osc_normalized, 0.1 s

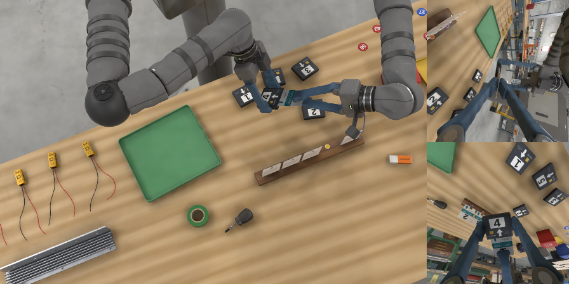R 438 -44 182, 40 14 -90, -60 79 -14, 64. L 498 7 208, -69 -60 -40, -40 -14 91, 0. Camera 889 -385 1257, -36 12 -92, 53 84 -10

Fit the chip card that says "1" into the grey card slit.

[0.000, 0.000, 0.000, 0.000, 0.000, 0.000, 0.13, -0.012, -0.011, -0.006, 0.000, 0.000, 0.000, 0.99]
